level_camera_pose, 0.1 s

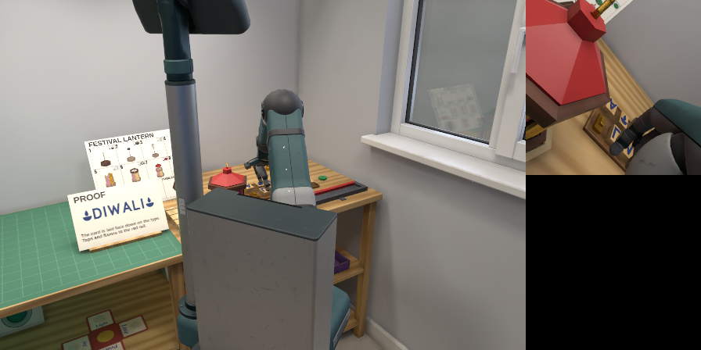R -5 586 1397, 18 98 11, -35 -4 94, 35, tips 15 12 124, 15 81 126, 6 44 74. Base. Camera 729, -1 37 93, 100 1 0
R499646599518598511465496594035t500500500i500500500m500500500 B500500500

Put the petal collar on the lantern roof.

R502658599518598511467496594036i500501500
